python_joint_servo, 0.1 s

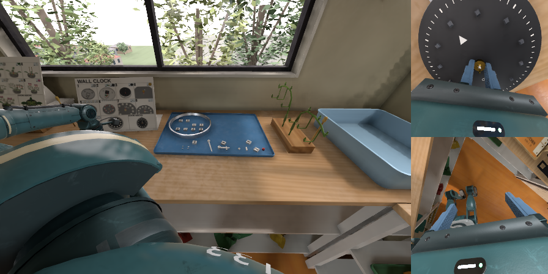R joints 153 58 -115 100 -53 114 -137, 349 -312 404, 0 0 -100, 0 -100 0, 110. L joints 77 126 -101 90 98 -69 -43, 97 679 42, 0 0 -100, -8 -100 0, 23. Torso joints 329. Base. Head 45 38. Camera 90 61 489, 56 56 -62, 71 -71 0
right.servo_j([2.662, 1.015, -2.001, 1.742, -0.930, 1.988, -2.399])
right.gripper.move(0.110)
left.servo_j([1.350, 2.194, -1.765, 1.573, 1.709, -1.201, -0.744])
left.gripper.move(0.023)
torso.move(0.329)
base.move(0.000, 0.000, 0.000)
head.move(0.786, 0.664)

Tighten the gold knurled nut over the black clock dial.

left.servo_j([1.351, 2.194, -1.766, 1.573, 1.708, -1.202, -0.780])
left.gripper.move(0.012)
